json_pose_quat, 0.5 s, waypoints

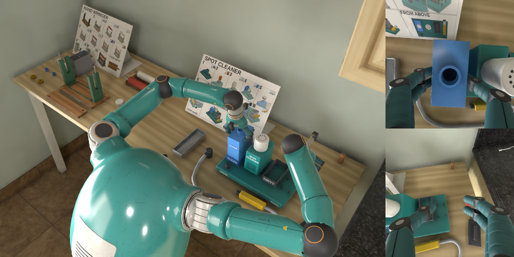R 491 -364 251, 64 -8 -77, -12 -99 0, 51, tips 0 -35 145, 12 34 146, -12 34 146. L 522 -62 158, 28 -4 -96, 1 -100 4, 52, tips 0 34 145, 12 -34 146, -12 -35 146. Base. Camera -437 -585 1219, 56 45 -69, 63 -78 0
{"right": {"position": [0.491, -0.364, 0.251], "rotation": [0.020, 0.938, -0.056, 0.341], "gripper": 0.051, "thumb": [0.000, -0.035, 0.145], "index": [0.012, 0.034, 0.146], "middle": [-0.012, 0.034, 0.146]}, "left": {"position": [0.522, -0.062, 0.158], "rotation": [0.019, 0.990, 0.006, 0.141], "gripper": 0.052, "thumb": [0.000, 0.034, 0.145], "index": [0.012, -0.034, 0.146], "middle": [-0.012, -0.035, 0.146]}, "base": [0.000, 0.000, 0.000]}

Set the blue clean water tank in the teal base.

{"right": {"gripper": 0.052, "thumb": [0.000, -0.035, 0.146]}, "left": {"position": [0.526, -0.069, 0.150], "rotation": [-0.006, 0.992, 0.002, 0.129], "gripper": 0.037, "thumb": [0.000, 0.006, 0.136], "index": [0.012, -0.012, 0.140], "middle": [-0.012, -0.012, 0.141]}}
